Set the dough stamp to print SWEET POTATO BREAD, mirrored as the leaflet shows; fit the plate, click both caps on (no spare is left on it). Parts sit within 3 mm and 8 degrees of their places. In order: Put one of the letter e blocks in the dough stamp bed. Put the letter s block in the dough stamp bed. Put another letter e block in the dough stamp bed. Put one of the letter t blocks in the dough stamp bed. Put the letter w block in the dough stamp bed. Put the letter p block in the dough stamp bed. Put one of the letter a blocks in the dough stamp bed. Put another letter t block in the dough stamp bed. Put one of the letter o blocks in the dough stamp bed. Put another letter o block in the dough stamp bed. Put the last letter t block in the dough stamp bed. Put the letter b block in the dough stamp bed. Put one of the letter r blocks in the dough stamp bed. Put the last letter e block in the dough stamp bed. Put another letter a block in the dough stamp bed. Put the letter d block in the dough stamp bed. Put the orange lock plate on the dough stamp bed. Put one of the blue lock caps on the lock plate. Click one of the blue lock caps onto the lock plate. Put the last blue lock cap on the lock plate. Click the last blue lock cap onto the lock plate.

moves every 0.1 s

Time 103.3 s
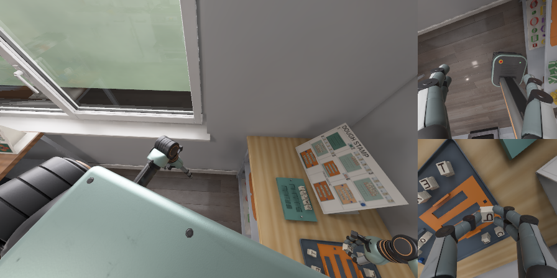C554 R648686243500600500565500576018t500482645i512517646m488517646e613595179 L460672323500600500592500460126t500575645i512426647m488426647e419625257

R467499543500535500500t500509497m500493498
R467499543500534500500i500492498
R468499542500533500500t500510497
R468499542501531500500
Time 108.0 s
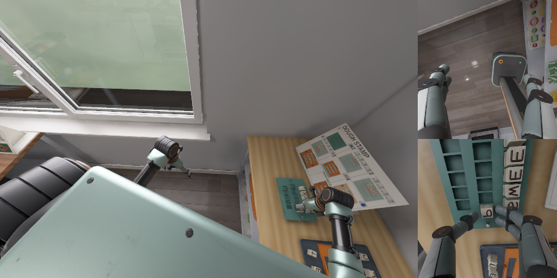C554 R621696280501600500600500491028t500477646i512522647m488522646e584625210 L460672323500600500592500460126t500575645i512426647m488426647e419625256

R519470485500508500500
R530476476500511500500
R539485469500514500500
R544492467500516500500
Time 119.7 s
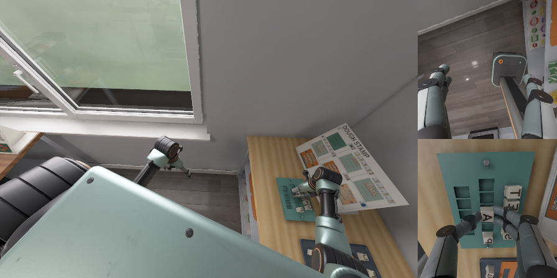C554 R622697299501600498600499496018t500482646i512517646m488517646e583623232 L460672323500600500592500460126t500575645i512426647m488426647e419625256

R500510499t500504498i500496499m500497499
R499507499i500497499
R499504499
R500502499t500506498i500496499m500496499
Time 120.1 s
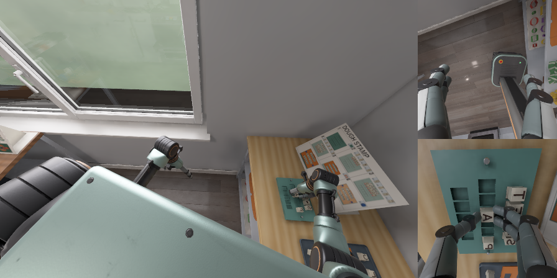C554 R622700299501600498600498496018t500482645i512517646m488517646e582623233 L460672323500600500592500460126t500575645i512426647m488426647e419625256

Rt500507498i500495499m500495499
Ri500494498m500495498
Rt500508498m500494498
Rt500507498i500495498m500495498
Rt500503499i500498499m500498499
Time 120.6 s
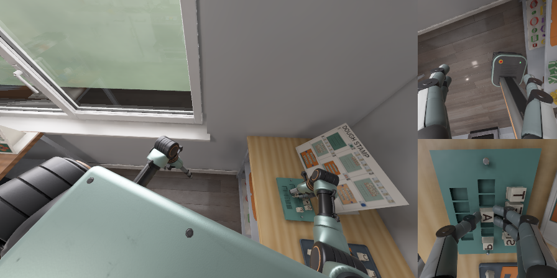C554 R622700299502600498600498496018t500482646i512517646m488517646e583623233 L460672323500600500592500460126t500575645i512426647m488426647e419625256

Rt500500499i500501500m500501500
Rt500498500i500502500m500502500
Rt500497500i500503500m500503500
Rt500496500i500504500m500504500
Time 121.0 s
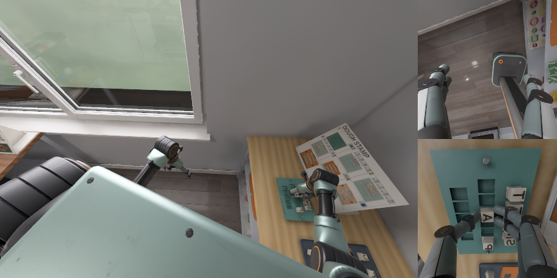C554 R622700299502600498600498496023t500480646i512520646m488519646e583623233 L460672323500600500592500460126t500575645i512426647m488426647e419625256

Rm500503500
Rt500497500
hold
R499495499
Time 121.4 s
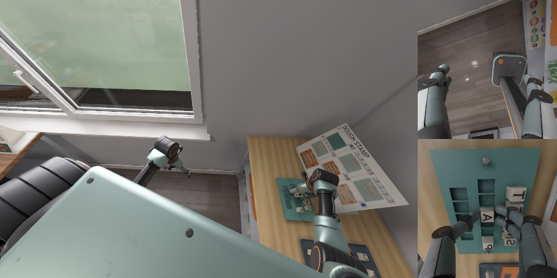C554 R622700299502600498600498496028t500477646i512522647m488522646e583623233 L460672323500600500592500460126t500575645i512426647m488426647e419625256

R499488499
R502479495
R505469489m500501500
R510470477
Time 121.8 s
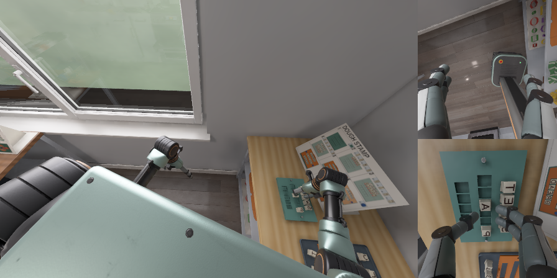C554 R623690296502600499600498496029t500476646i512522647m488522646e584624229 L460672323500600500592500460126t500575645i512426647m488426647e419625256

R517479465
R519490460
R519495462
R516498469
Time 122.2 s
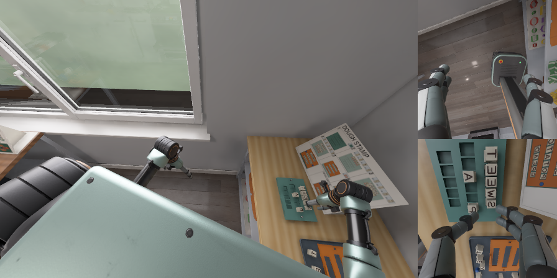C554 R631686281502600498600498496029t500476646i512522647m488523646e592622213 L460672323500600500592500460126t500575645i512426647m488426647e419625256

R512499476
R508499481
R505499487
R502499493
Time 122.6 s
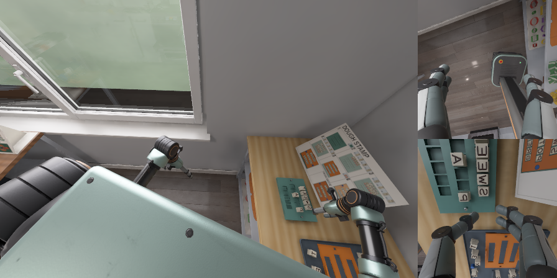C554 R634686274502600498600498496029t500476646i512522647m488523646e596619205 L460672323500600500592500460126t500575645i512426647m488426647e419625256

hold
hold
hold
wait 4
B501501499
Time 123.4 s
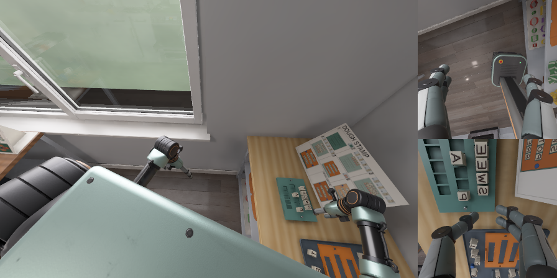C554 R634686274501600498600498496029t500476646i512522647m488523646e596619205 L460672323500600500592500460126t500575645i512426647m488426647e419625256

B503505492
B508511479
B515519464
B521526450
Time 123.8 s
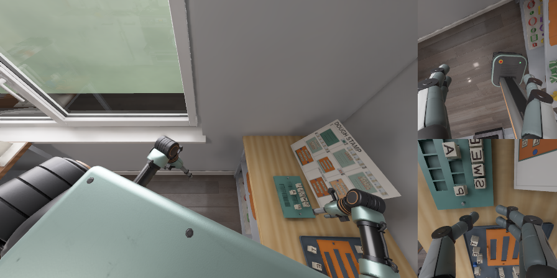C554 R634687275501600499600499496029t500476646i512522647m488523646e596619207 L460672324500600500592500460126t500575645i512426647m488426647e419625258

B526531440
B530535432
B531537428
B532539424
